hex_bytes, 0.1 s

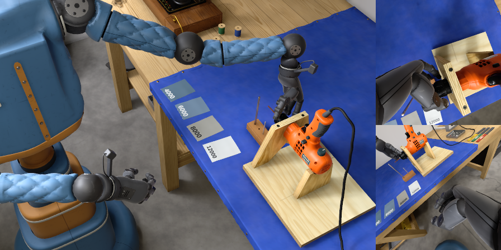R -151 1069 700, 3 59 80, 85 40 -33, 20, tips 16 29 124, 25 65 124, 6 65 124, -14 66 121. L 268 1041 882, -46 59 -66, -57 -77 -30, 37, tips 17 -11 123, 27 -83 125, 6 -45 69, -13 -40 62. Camera 1188, -1 77 64, 100 2 0

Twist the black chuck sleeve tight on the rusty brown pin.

800800800800800800CA7800800800800800800800800800800800800800800800800800800A60800800800807812805800800800800800800
